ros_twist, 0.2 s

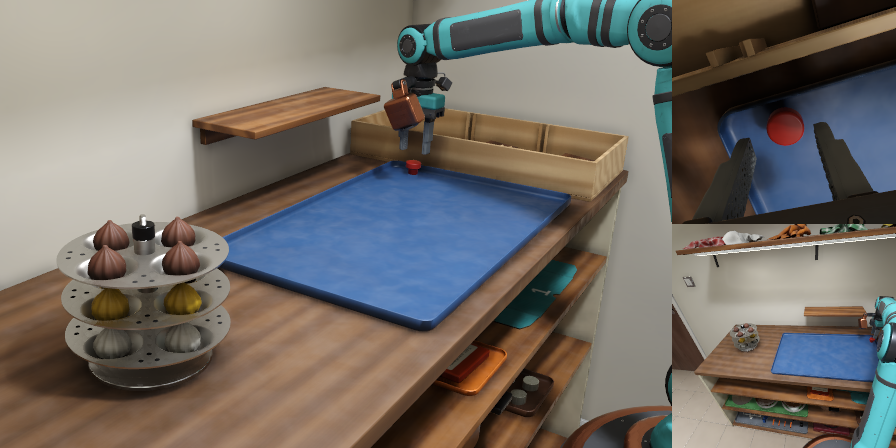R 789 -76 67, 0 0 -100, -99 -12 0, 47. Camera -189 1239 492, 63 -69 -35, -73 -69 3

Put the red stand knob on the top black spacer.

twist: {linear: {x: -0.005, y: 0.009, z: -0.106}, angular: {x: 0.00, y: 0.00, z: 0.00}}
gripper: {position: 0.046}
